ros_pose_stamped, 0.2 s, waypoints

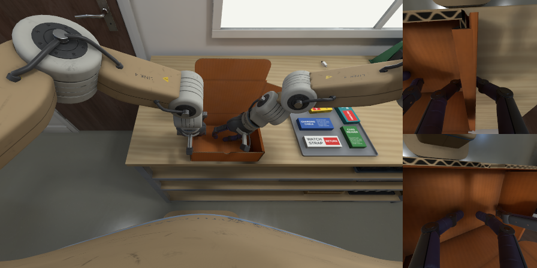R 409 -72 849, 14 47 -87, 2 88 47, 22, tips 0 -20 146, 0 19 146. L 424 33 844, 33 1 -94, 0 100 1, 4, tips 0 12 146, 0 -8 145. Base. Head 0 58. Camera 87 0 1401, 52 0 -85, 0 -100 0
right_pose: {position: {x: 0.4088, y: -0.0722, z: 0.8489}, orientation: {x: 0.025, y: 0.968, z: 0.242, w: 0.067}}
right_gripper: {position: 0.0220}
right_thumb: {thumb_x: 0.0000, thumb_y: -0.0198, thumb_z: 0.1458}
right_index: {index_x: 0.0000, index_y: 0.0187, index_z: 0.1464}
left_pose: {position: {x: 0.4245, y: 0.0325, z: 0.8439}, orientation: {x: 0.001, y: 0.986, z: 0.004, w: 0.167}}
left_gripper: {position: 0.0036}
left_thumb: {thumb_x: 0.0000, thumb_y: 0.0121, thumb_z: 0.1456}
left_index: {index_x: 0.0000, index_y: -0.0081, index_z: 0.1453}
base: {forward: 0.0000, left: 0.0000, turn_left: 0.000}
head: {pan: 0.001, tilt: 1.019}

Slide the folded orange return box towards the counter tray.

right_pose: {position: {x: 0.4185, y: -0.0884, z: 0.8368}, orientation: {x: 0.029, y: 0.968, z: 0.238, w: 0.070}}
right_gripper: {position: 0.0431}
right_thumb: {thumb_x: 0.0000, thumb_y: -0.0404, thumb_z: 0.1499}
right_index: {index_x: 0.0000, index_y: 0.0187, index_z: 0.1467}
left_pose: {position: {x: 0.4335, y: 0.0191, z: 0.8440}, orientation: {x: 0.002, y: 0.990, z: -0.001, w: 0.143}}
left_gripper: {position: 0.0000}
left_thumb: {thumb_x: 0.0000, thumb_y: -0.0030, thumb_z: 0.1372}
left_index: {index_x: 0.0000, index_y: 0.0148, index_z: 0.1319}
base: {forward: -0.0001, left: -0.0001, turn_left: 0.000}
